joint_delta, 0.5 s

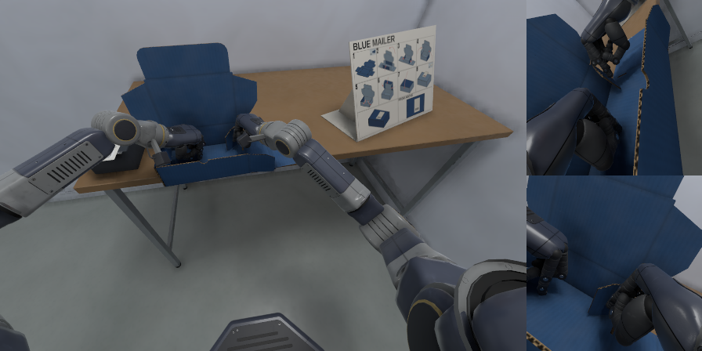R joints 25 53 -57 88 34 -47 31, 634 1 841, 35 45 -82, 84 23 49, 0, tips 21 44 80, 17 48 124, 6 44 74, -10 40 66, -22 38 60. L joints 45 84 -85 83 94 -47 -24, 599 120 815, 22 -8 -97, -55 82 -19, 0, tips 21 -44 81, 17 -49 125, 6 -44 74, -10 -40 66, -22 -38 60. Torso joints 381. Base. Head -8 48. Camera 108 -11 1242, 67 -10 -74, -14 -99 0

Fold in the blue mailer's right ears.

R602471520526651460459500t500500500i500501501m500500500r500500500l500500501 L494493489492495500497500t500500500i498488502m500500500r500500500l500500500 T499 B500500500 E501500
